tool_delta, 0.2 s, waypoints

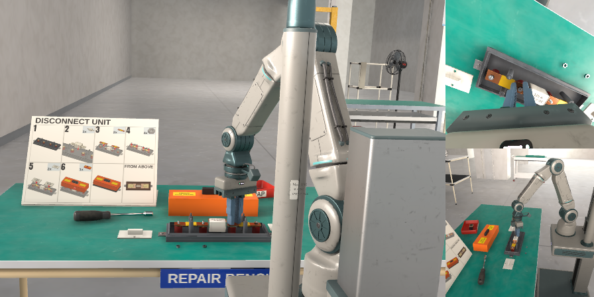R 47 440 1303, 0 100 -1, -82 -1 -58, 13. Base. Camera 1339, 1 18 98, 100 -4 0

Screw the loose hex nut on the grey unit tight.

R501498500500500478500 B500500500
